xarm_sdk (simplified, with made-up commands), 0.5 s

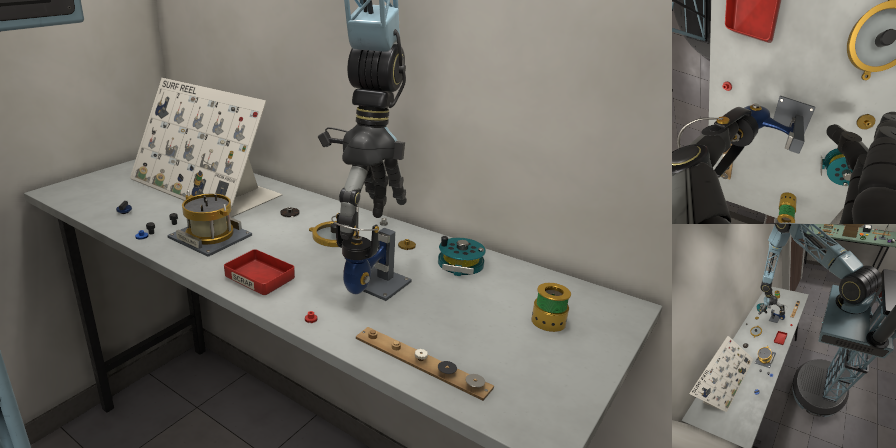R 599 -238 143, -14 -3 -99, 97 22 -14, 122, tips 0 -75 175, 30 123 158, 0 70 178, -30 123 159. Base. Camera -222 -830 619, 70 56 -44, 63 -78 0
arm.set_servo_cartesian([599.3, -238.4, 142.7, -172.0, -0.2, 102.6])
arm.set_gripper_position(681)
arm.move_thumb(0.0, -74.9, 175.4)
arm.move_index(30.3, 123.3, 158.3)
arm.move_middle(0.0, 70.5, 178.4)
arm.move_ring(-30.3, 123.0, 158.5)
base.move(0.0, 0.0, 0.0)

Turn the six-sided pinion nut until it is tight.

arm.set_servo_cartesian([615.5, -219.5, 142.0, -170.1, -0.3, 120.4])
arm.set_gripper_position(672)
arm.move_thumb(0.0, -73.4, 175.8)
arm.move_index(30.3, 124.9, 156.8)
arm.move_middle(0.0, 70.1, 178.4)
arm.move_ring(-30.3, 125.7, 155.9)
base.move(-0.1, 0.0, 0.0)
